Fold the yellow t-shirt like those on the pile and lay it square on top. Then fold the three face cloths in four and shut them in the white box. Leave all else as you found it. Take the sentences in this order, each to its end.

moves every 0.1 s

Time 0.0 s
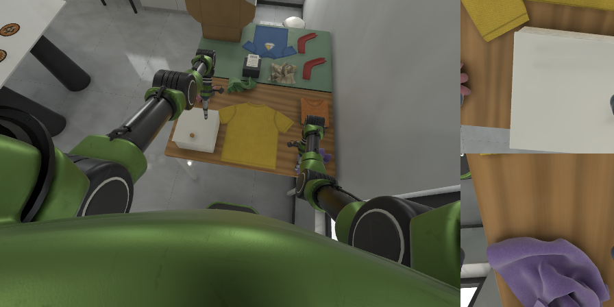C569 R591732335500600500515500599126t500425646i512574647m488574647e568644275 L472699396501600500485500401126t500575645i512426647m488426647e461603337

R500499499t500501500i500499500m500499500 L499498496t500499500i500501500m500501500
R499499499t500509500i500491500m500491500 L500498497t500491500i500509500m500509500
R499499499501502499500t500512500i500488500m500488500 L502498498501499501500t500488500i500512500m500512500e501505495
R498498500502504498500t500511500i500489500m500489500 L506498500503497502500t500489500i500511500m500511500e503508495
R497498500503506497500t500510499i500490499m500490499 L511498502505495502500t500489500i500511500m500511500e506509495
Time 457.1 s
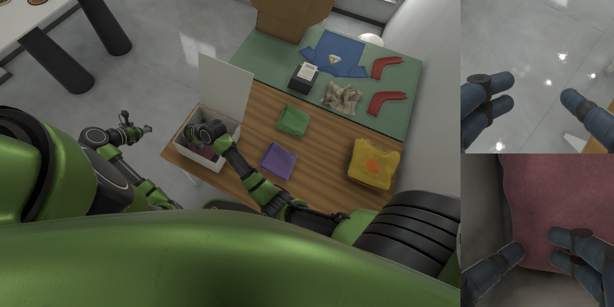C568 R462688338482598510590520462025t500478645i512519646m488520647e543650261 L403672350483572567598517508040t500529646i512472646m488472647e456653254

R521461504498503497500
R525461505498503497500t500497500
R529463505497503496500
R531464505497503496500
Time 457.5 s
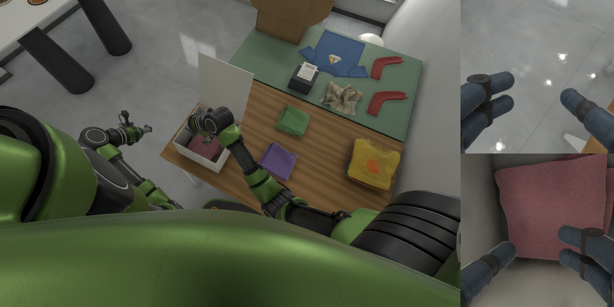C568 R471675340486599507589516458036t500473645i512526647m488526647e544650263 L403672350483572567598517508040t500529646i512472646m488472647e455653254

R533467503497504495500
R535469502497504495500
R538474501498503495500
R540477500499502496500
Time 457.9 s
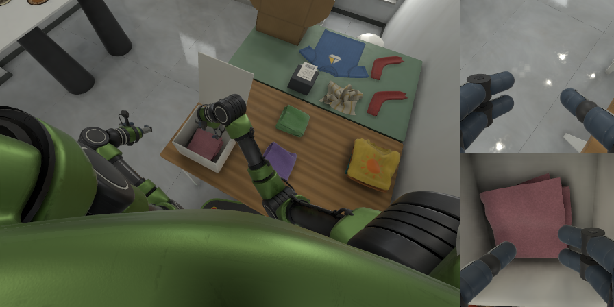C568 R483665341492600505588510454037t500473645i512526647m488526647e544650265 L403672350483572567598517508040t500529646i512472646m488472647e455653254

R542481499500501496500
R542483498
R538487497500500497500
R532491497500500497500
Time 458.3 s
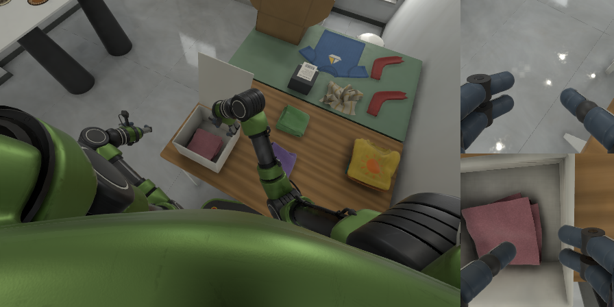C570 R496660334495600505588507453037t500473645i512526647m488526647e547651257 L402672343483572567598517508040t500529646i512472646m488472647e454654247

R523495497
R516497498
hold
hold
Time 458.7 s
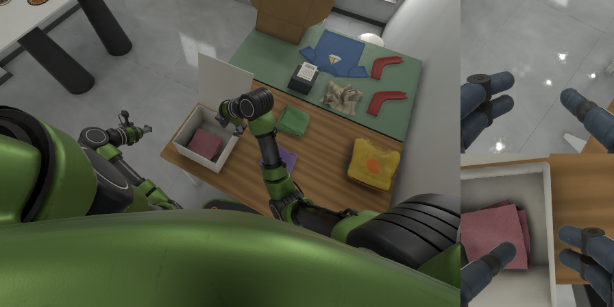C570 R501659333497600505588506453037t500473645i512526647m488526647e548652256 L402672343483572567598517508040t500529646i512472646m488472647e454654247

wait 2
R504499498
R509499497501500500500
R517500495
R524500494501500501500
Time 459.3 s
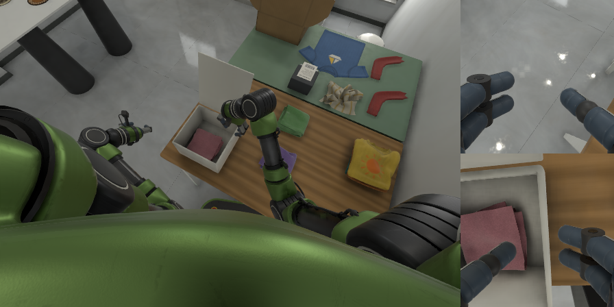C568 R505658340497600506588506453037t500473645i512526647m488526647e551651262 L403672350483572567598517508040t500529646i512472646m488472647e455653254

R534501494
R542501495501500502500
R547502496501500502500
R547503499501500502500
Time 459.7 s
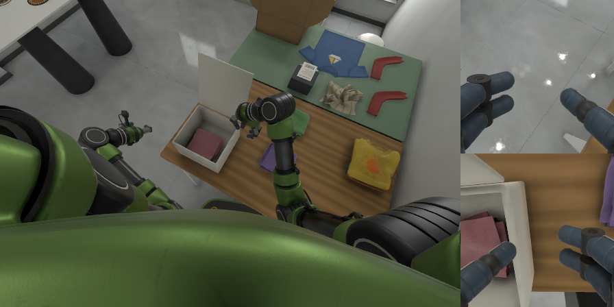C570 R517660331494600507588508453037t500473645i512526647m488526647e554653250 L402672343483572567598517508040t500529646i512472646m488472647e454654247

R547504502500500502500
R547506505
R547508508499500502500
R546509510
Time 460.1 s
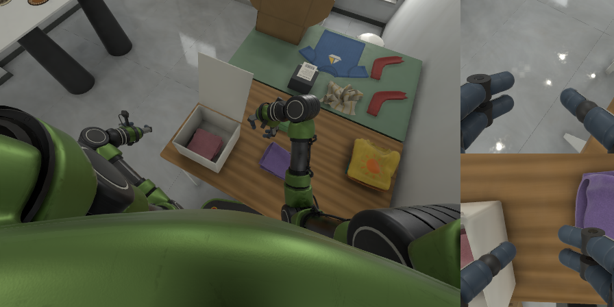C570 R533662333492599507588511454037t500473645i512526647m488526647e557654248 L402672343483572567598517508040t500529646i512472646m488472647e454654247

R546510512499500502500
R545510513
R544511514500500502500
R543512515
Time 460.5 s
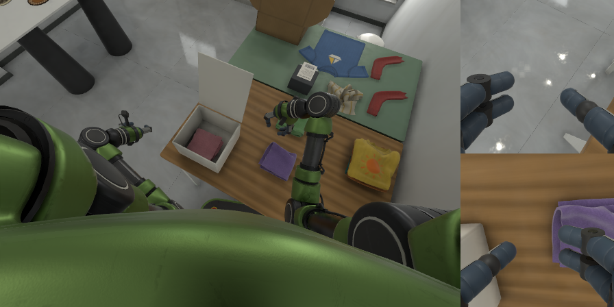C570 R549665338489599506588513453037t500473645i512526647m488526647e560653251 L402672343483572567598517508040t500529646i512472646m488472647e454654247

R543513515501500501500
R543514516501500501500
R542515517501500501500
R542516518501500501500
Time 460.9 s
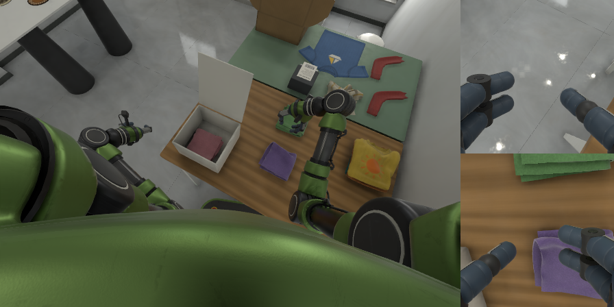C570 R564671344487599507587515454037t500473645i512526647m488526647e564652256 L402672343483572567598517508040t500529646i512472646m488472647e454654247

R540517518501500501500
R539518519502500501500
R538519519502500501500
R537521519501500501500
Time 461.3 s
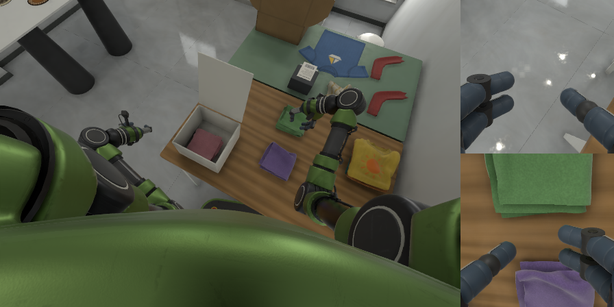C570 R578677351485599508587517454037t500473645i512526647m488526647e569650262 L402672342483572567598517508040t500529646i512472646m488472647e454654247

R535522520501500501500
R533524520
R528522518
R522519514501500500500
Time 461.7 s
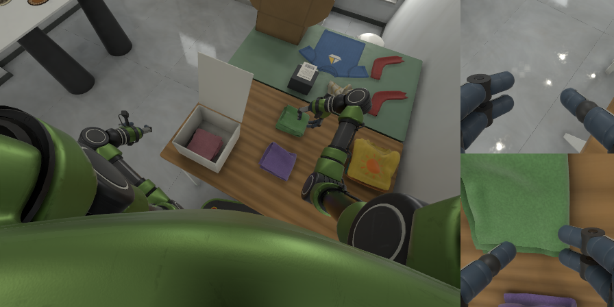C570 R590686358483598508587519454037t500473645i512526647m488526647e575646269 L402672342482572567598517508040t500529646i512472646m488472647e454654246

R515513510
R510509506
hold
hold
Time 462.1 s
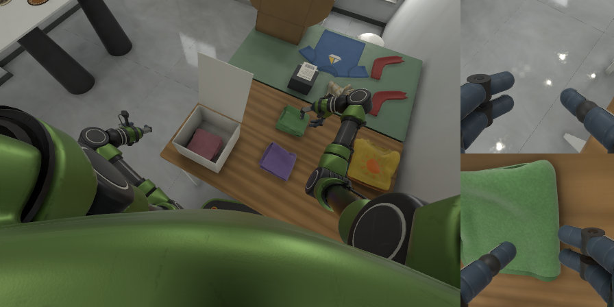C570 R594690361483598509587519454037t500473645i512526647m488526647e578644272 L402672342482572567598517508040t500529646i512472646m488472647e454654246

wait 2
R500499499
hold
R500500499
R500502500
R500505500
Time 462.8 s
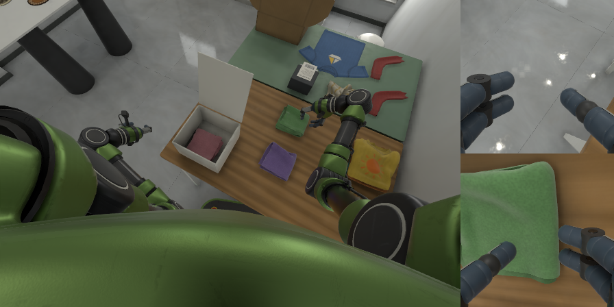C570 R594690361483598509587519454037t500473645i512526647m488526647e578645272 L402672342482572567598517508040t500529646i512472646m488472647e454654246

R501508500500500501500
R501512499
R501515499
R500517499
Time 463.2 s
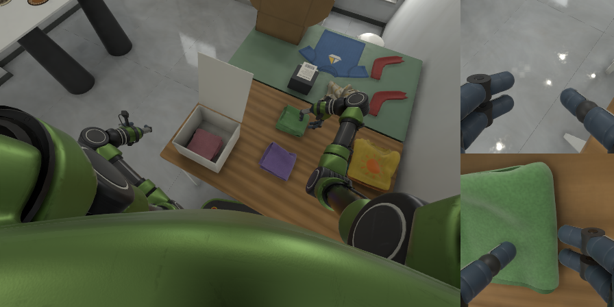C570 R595695361482598509587520454037t500473645i512526647m488526647e578644273 L402672342482572567598517508040t500529646i512472646m488472647e454654246

R500517499
R500515499
R500512499
R500508499
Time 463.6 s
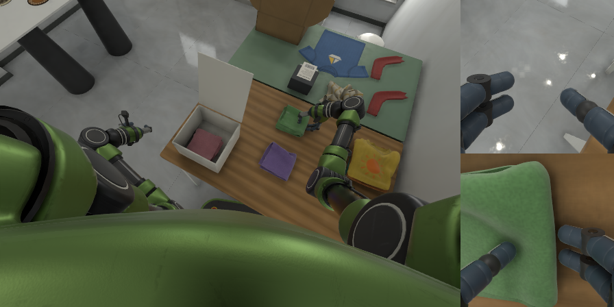C570 R595700361482598509587520454037t500473645i512526647m488526647e578644273 L402672342482572567598517508040t500529646i512472646m488472647e454654246

R500505499
hold
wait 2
R498501500t500504500i500495500m500495500
R497501500
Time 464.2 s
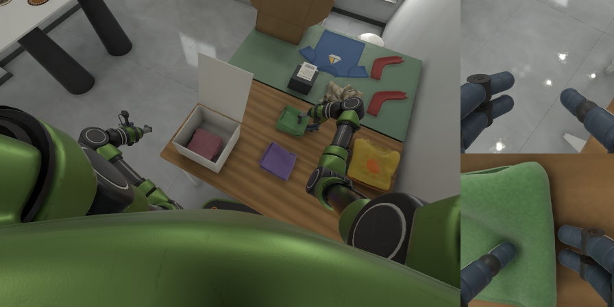C570 R595701361482598509587520454036t500473645i512526646m488526647e578644273 L402672342482572567598517508040t500529646i512472646m488472647e454654247

R496501501t500504500m500495500
R496500501t500504500i500495500m500495500
R496500501t500504500i500495500m500495500
R496500501501500501500t500504500i500495500m500495500
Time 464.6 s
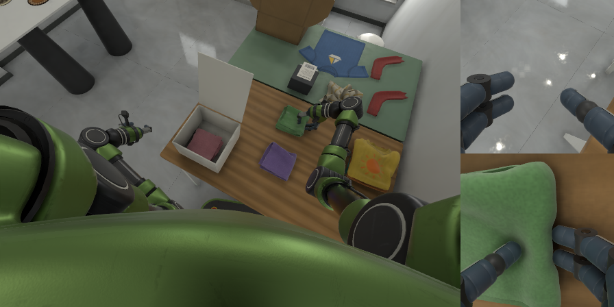C570 R594701362482598509587520454025t500478645i512520647m488520647e578644273 L402672342482572567598517508040t500529646i512472646m488472647e454654247

R496500500502500503500t500504501i500495500m500495500
R496501500502500504500t500504501i500495500m500495500
R497501500502501504500t500504501i500495500m500495500
R497501501502500504500t500505500i500495500m500494500
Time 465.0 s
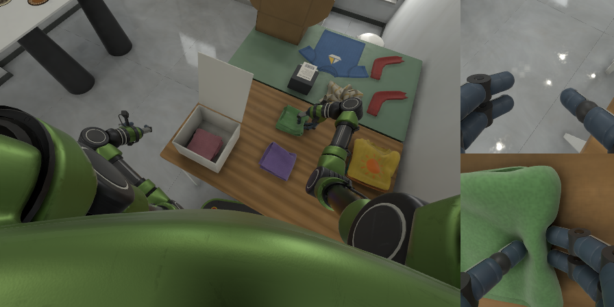C570 R592701363479597511586524455016t500482646i512516647m488515647e578644273 L402672342482572567598517508040t500529646i512472646m488472647e454654247

R496500501502500504500t500506500i500494500m500494500
R496500501502500504500t500506500i500494500m500493500
Rt500501500i500494500m500492499
Rt500501499i500493499m500491498
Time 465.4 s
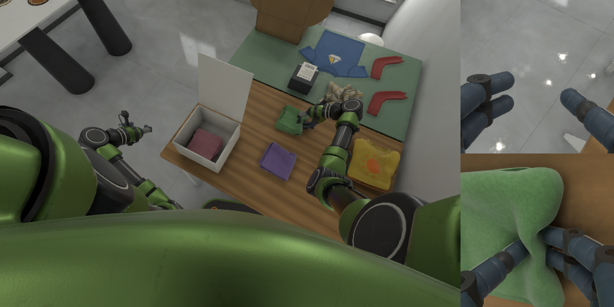C570 R591700363474596514585529455011t500484647i512512648m488513649e578644273 L402672343482572567598517508040t500529646i512472646m488472647e454654247

Ri500492499m500495498
Ri500492499
Ri500492499
Ri500492499
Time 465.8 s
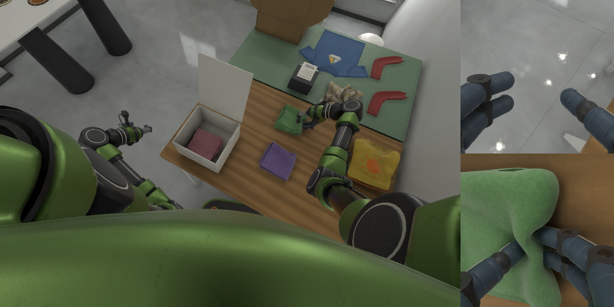C570 R591701363474596514585529455011t500482647i512508648m488511648e578644273 L402672342482572567598517508040t500529646i512472646m488472647e454654247

Rt500510496i500492496m500492497
Rt500522490i500483491m500483492
Rt500532482i500475485m500475487
Rt500534481i500474484m500474486
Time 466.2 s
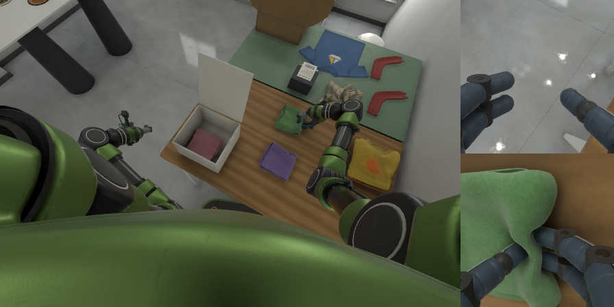C570 R591701363474596514585529455004t500485645i512505647m488506646e578644273 L402672342482572567598517508040t500529646i512472646m488472647e454654247

Rt500532482
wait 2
R498498500
R497496501
R493492502500500499500
R490487504
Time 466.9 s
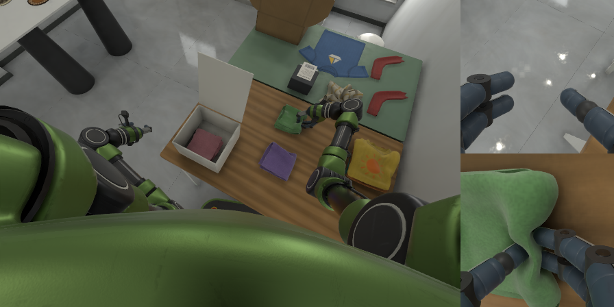C570 R590700364474596514585529455003t500486645i512505647m488506646e578644273 L402672342482572567598517508040t500529646i512472646m488472647e454654247

R486481506499500498500
R484477507499500498500
R483475508498500497500
R483475508498500497500
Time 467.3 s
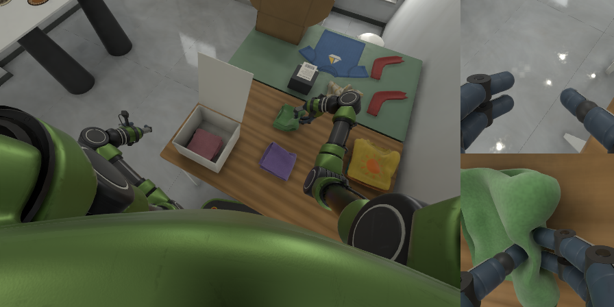C570 R585693366477597512585526455003t500486645i512505647m488506646e576645273 L402672342482572567598517508040t500529646i512472646m488472647e454654246

R484474508498500497500
R483474507498500497500
R483474506498500496500
R483474505498500496500
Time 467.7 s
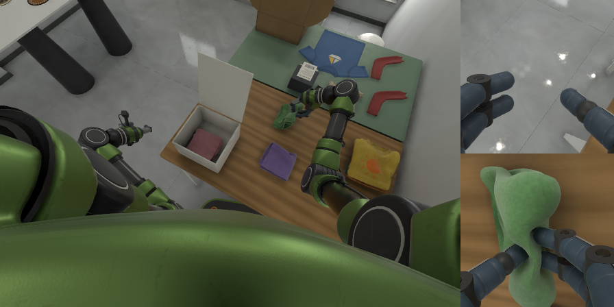C570 R579684369481598510586521454003t500486644i512505647m488507646e573644276 L402672342482572567598517508040t500529646i512472646m488472647e454654246

R484473505498500496500
R485473504498500496500
R485472503498499496500
R486472501498500496500
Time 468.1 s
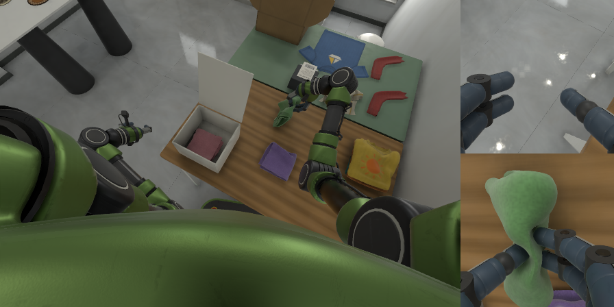C570 R574675371487599507587515454003t500486644i512505647m488507646e571643278 L402672342482572567598517508040t500529646i512472646m488472647e454654246

R486472499498500497500t500530483
R487473497498500497500
R488476496
R491481496499500498500
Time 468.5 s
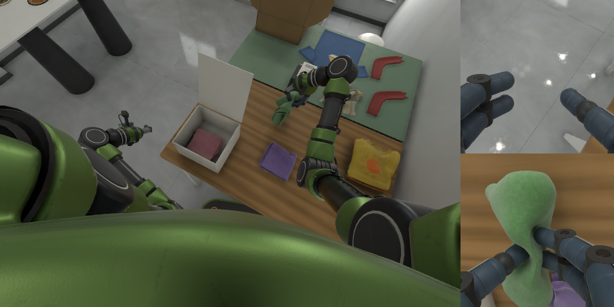C570 R569665370490599505588511454003t500486644i512505647m488507646e570642281 L402672342482572567598517508040t500529646i512472646m488472647e454654246

R494487497499500498500
R496491498
hold
hold
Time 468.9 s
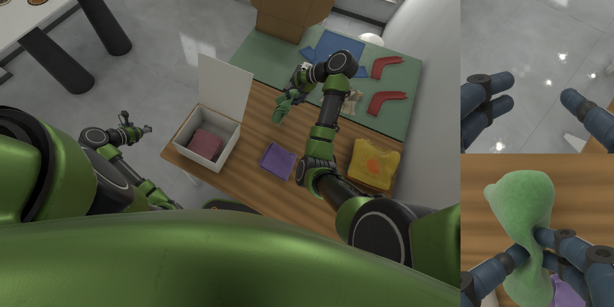C570 R568662370492600504588509453003t500486644i512505647m488507646e569641282 L402672342482572567598517508040t500529646i512472646m488472647e454654246

hold
hold
hold
hold
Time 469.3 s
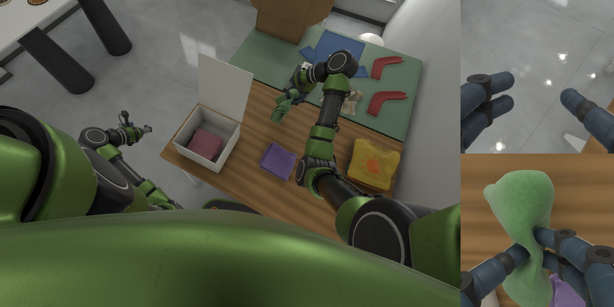C570 R568662370492600504588509453003t500486644i512505647m488507646e569641282 L402672342482572567598517508040t500529646i512472646m488472647e454654246

hold
hold
hold
hold
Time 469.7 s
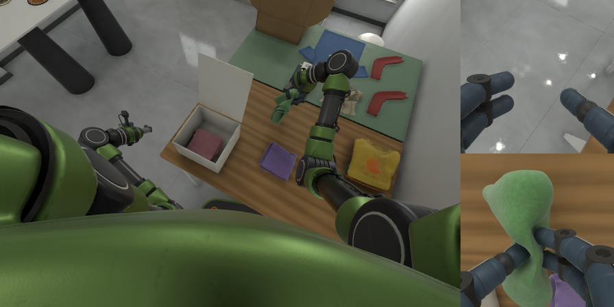C570 R568662370492600504588509453003t500486644i512505647m488507646e569641282 L402672342482572567598517508040t500529646i512472646m488472647e454654246

hold
hold
hold
hold
